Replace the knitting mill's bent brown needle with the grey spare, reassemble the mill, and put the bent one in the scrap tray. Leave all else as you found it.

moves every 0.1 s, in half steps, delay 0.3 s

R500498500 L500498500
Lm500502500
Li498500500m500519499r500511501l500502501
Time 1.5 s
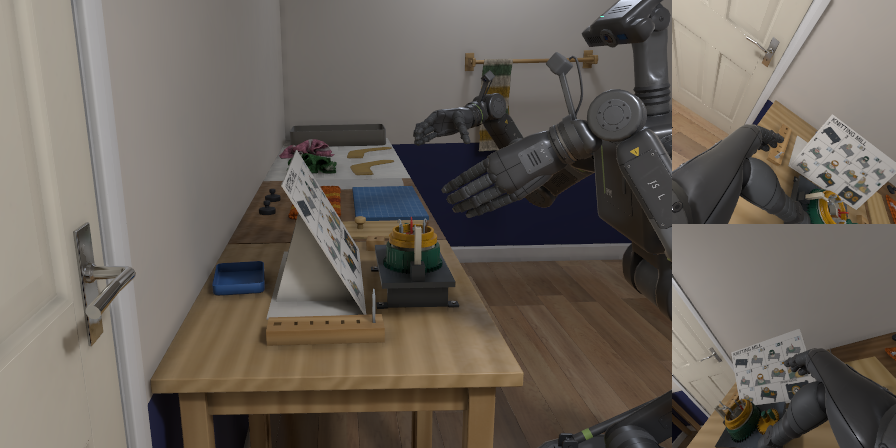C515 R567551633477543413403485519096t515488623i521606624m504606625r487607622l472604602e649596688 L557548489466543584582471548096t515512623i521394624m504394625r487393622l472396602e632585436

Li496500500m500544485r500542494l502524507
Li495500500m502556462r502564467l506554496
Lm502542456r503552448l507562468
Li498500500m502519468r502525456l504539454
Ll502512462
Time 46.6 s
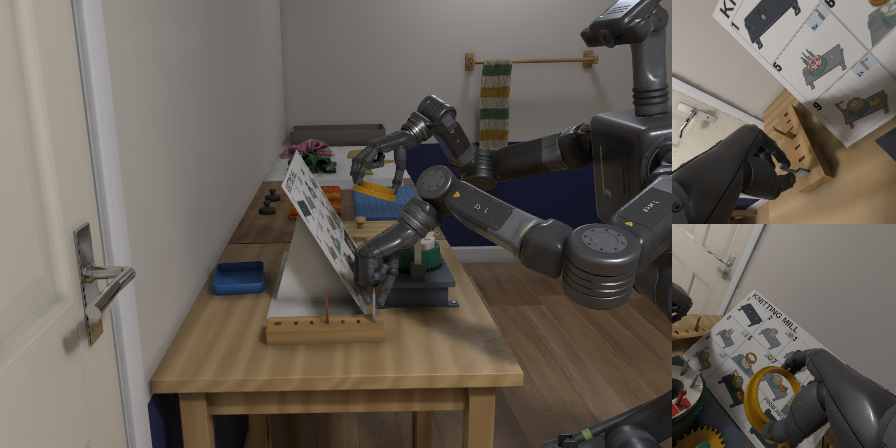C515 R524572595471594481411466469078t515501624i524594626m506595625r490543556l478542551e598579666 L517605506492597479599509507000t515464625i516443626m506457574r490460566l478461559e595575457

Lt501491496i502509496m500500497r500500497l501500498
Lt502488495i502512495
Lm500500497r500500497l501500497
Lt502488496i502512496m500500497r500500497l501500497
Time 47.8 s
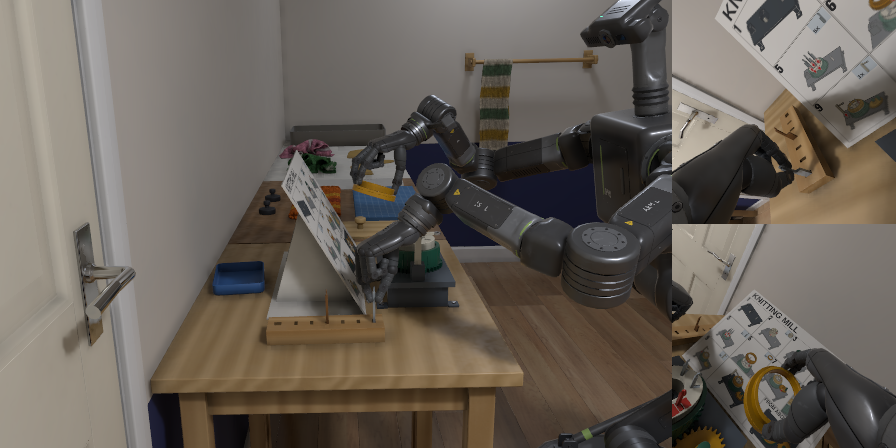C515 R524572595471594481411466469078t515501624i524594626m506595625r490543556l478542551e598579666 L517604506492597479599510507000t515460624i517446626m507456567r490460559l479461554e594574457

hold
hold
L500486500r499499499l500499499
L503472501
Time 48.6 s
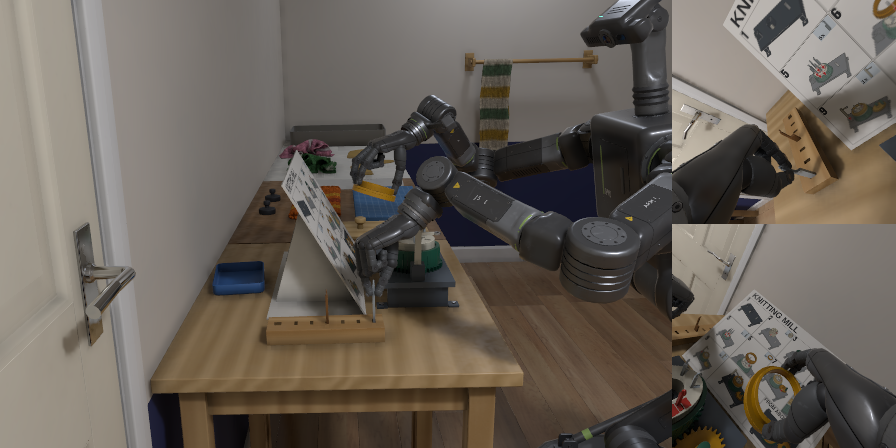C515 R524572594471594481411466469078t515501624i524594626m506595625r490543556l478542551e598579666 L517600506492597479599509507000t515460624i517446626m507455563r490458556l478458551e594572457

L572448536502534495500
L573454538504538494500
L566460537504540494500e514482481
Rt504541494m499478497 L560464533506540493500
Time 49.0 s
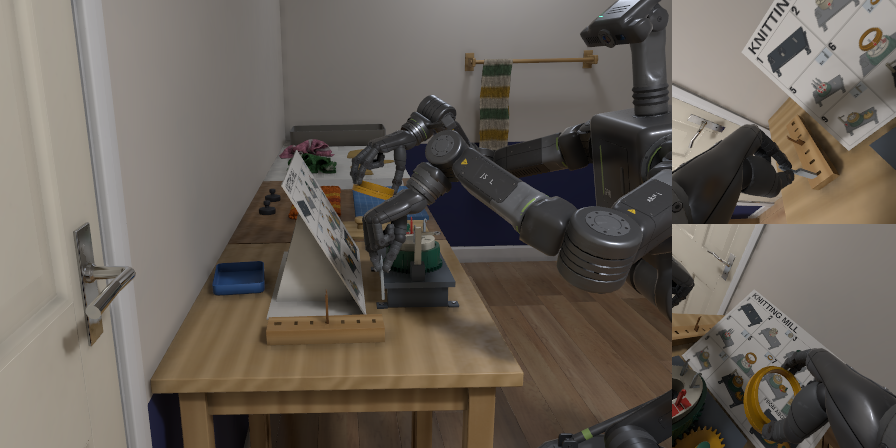C515 R524572595471594481411466469078t515501624i524594626m506595625r490543556l478542551e598579666 L522589509492598481600508498000t515460624i517446626m507455563r490458556l478458551e594568455

L552466530506540493500
L547472528507540495500
L542474526505540496500
L536478524506540498500
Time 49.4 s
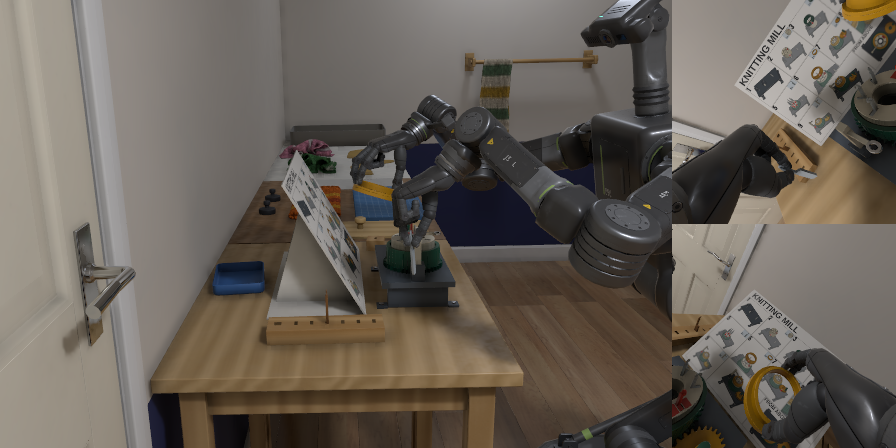C515 R524572595471594481411466469078t516501625i524594626m506594625r490543556l478542551e598579666 L536581516490598485596505471000t515460624i517446626m507455563r490458556l478458551e597564451

Rt500541495 L534478523507540497500t503488496r500499500
L533480521507540497500
L531480522506538498500
L530480524504538500500
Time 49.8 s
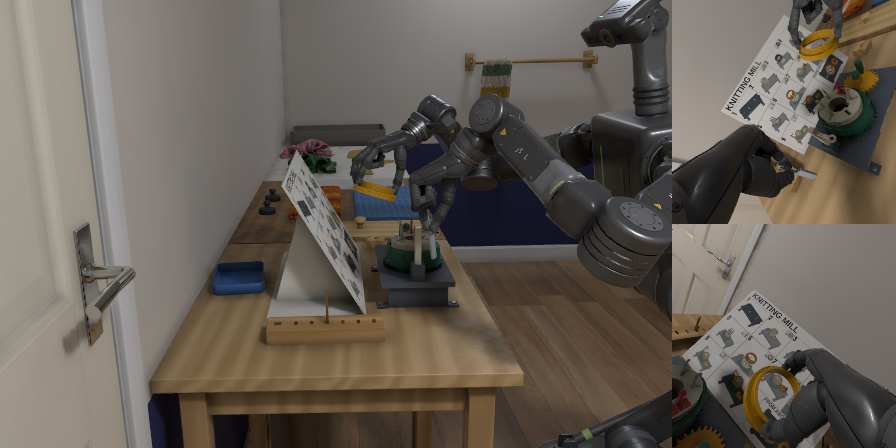C515 R524572595471594481411466469078t518501624i524594626m505594625r490543556l478542551e598579666 L544576522490599492584504446000t515460624i517446626m507455563r490458556l478458551e599564449

L530480524504540500500
Rt500542494m501479498 L528480525503540501500
L524480527503540501500
L521482528501538502500
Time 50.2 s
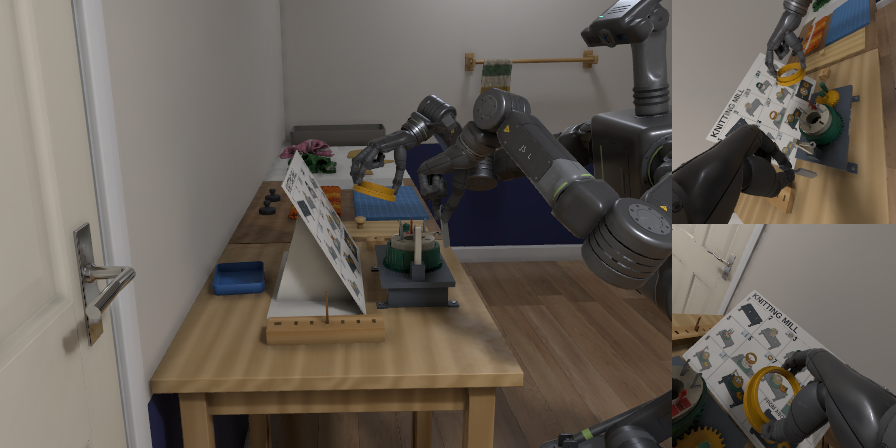C515 R524572594471594481411466469078t517501625i524594626m505594625r490543556l478542551e598579666 L550572527490599498566506425000t516460624i517446626m507455563r490457556l478458551e600564448

L518482527500538500500
L516482528498540501500
L513482529497540503500
L511484530497538503500e473490529
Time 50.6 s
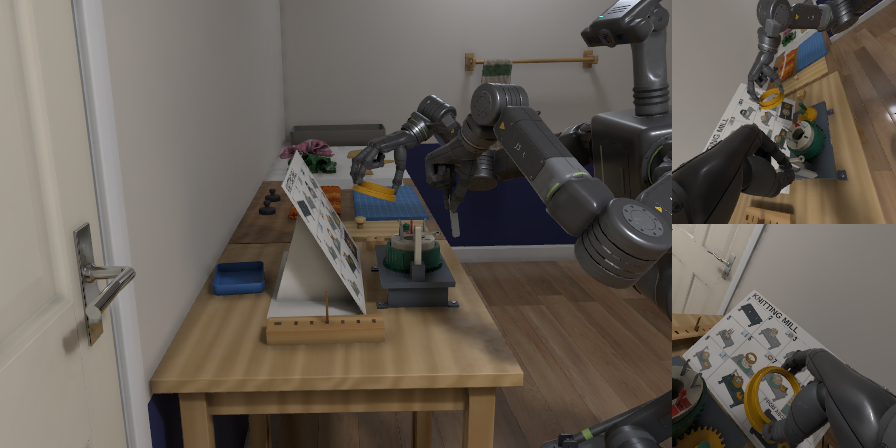C515 R524572594471594481411466469078t515501624i524594626m505594625r490543556l478542551e598579666 L555569532489599503543507410000t516460624i517446626m507455563r490457556l478458551e598564450

L511484530496538502500
L509484531494538502500
L502486534495540504500
L496490537497540503500
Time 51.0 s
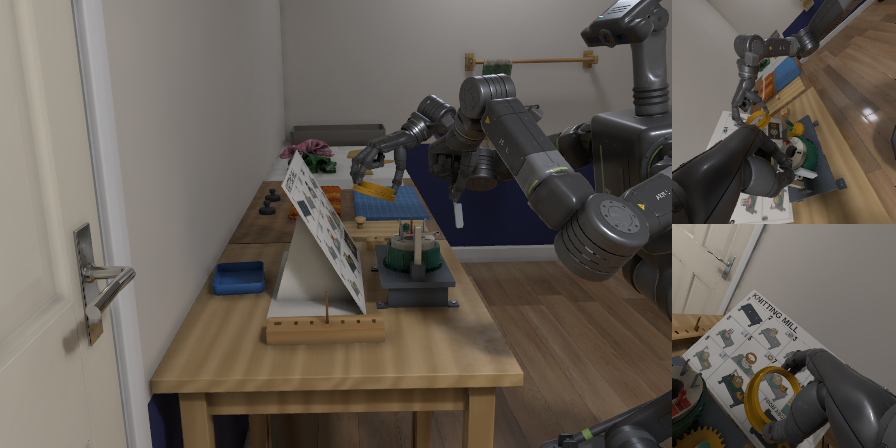C515 R524572595471594481411466469078t515502624i524594626m506594625r490543556l478542551e598579666 L557566538488599504516506402000t516460624i517446626m507455563r490457556l478458551e593563456

L487496540502538504500
L476502545504536505500
L468510546506534504500
L463518546507530506500
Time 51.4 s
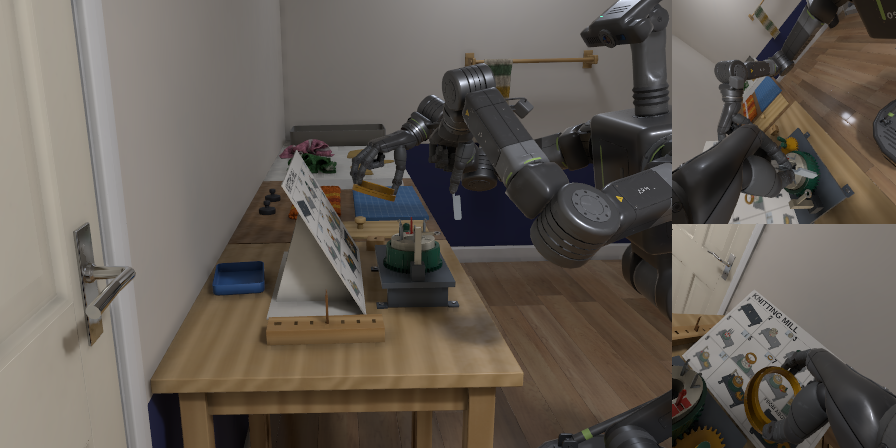C515 R524572595471594481411466469078t515502624i524594626m506594625r490543556l478542551e598579666 L557563544488599505488503401000t516460624i517446626m507455563r490457556l478458551e586562464

L466526538507524506500
L473532529506516504500
L485534515505510502500
L494532507
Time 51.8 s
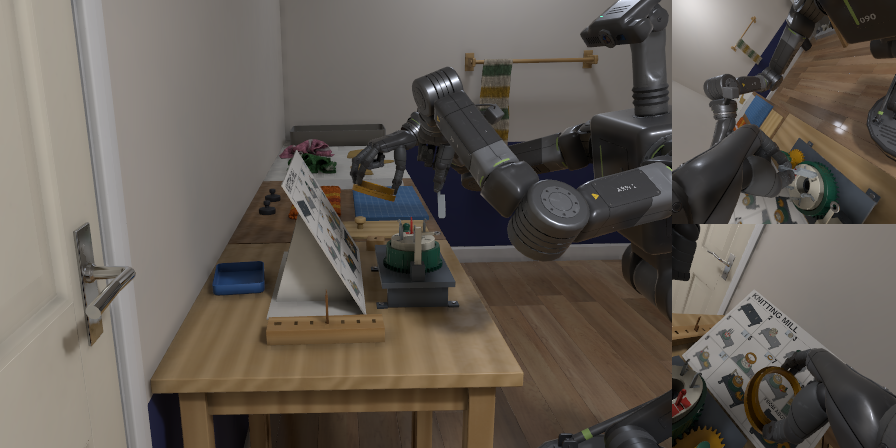C515 R524572595471594481411466469078t515502624i524594626m506594625r490543556l478542551e598579666 L551565554487598512465506407000t516460624i517446626m507455563r490457556l478458551e581563475

L500522500
L502514499
L502506499
hold
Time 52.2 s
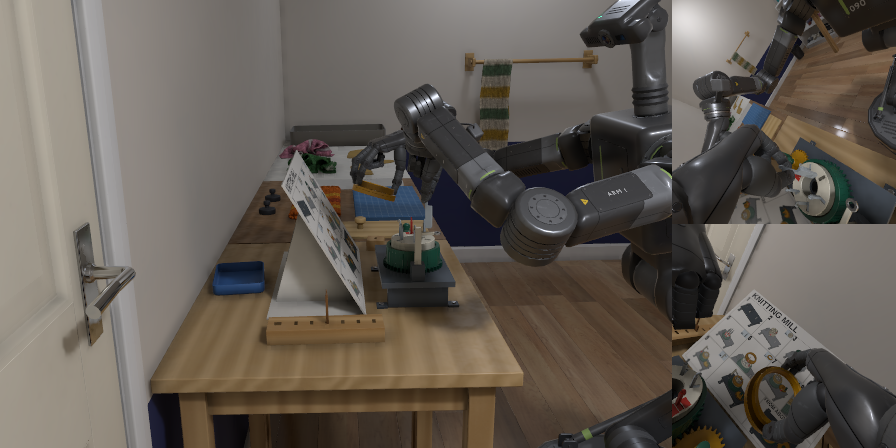C515 R524572595471594481411466469078t515502624i524594626m506594625r490543556l478542551e598579666 L547572558486598516457509410000t516460624i517446626m507455563r490457556l478458551e580567479

hold
hold
hold
L503500497503500501500
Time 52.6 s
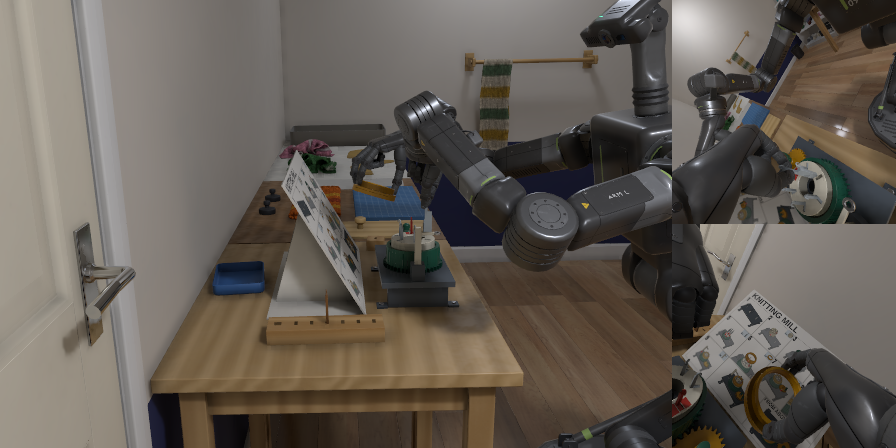C515 R524572595471594481411466469078t515502624i524594626m506594625r490543556l478542551e598579666 L547574558486598516457509410000t516460624i517446626m507455563r490457556l478458551e580568479

L503504497505498502500
L504510494507498506500
L504510494509498505500
L505512496
L504510498
L502510499
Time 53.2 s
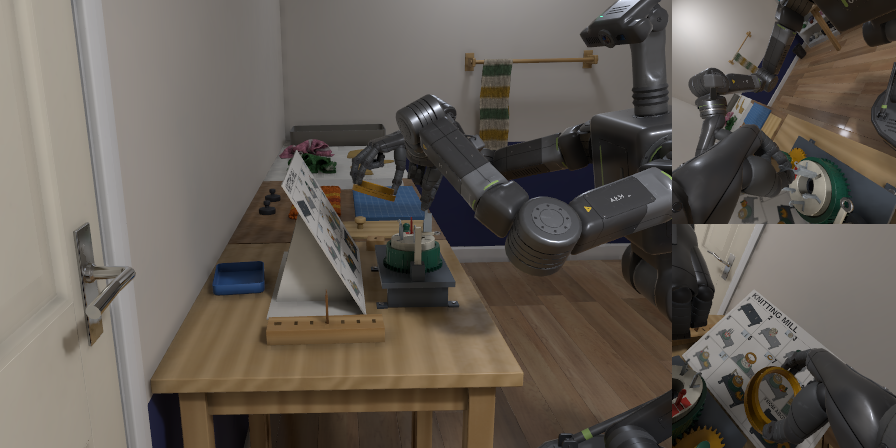C515 R524572595471594481411466469078t515502624i524594626m506594625r490543556l478542551e598579666 L547576558484597519458510410000t516460624i517446626m507455563r490457556l478458551e581570477

L502508499
L502506499
hold
hold
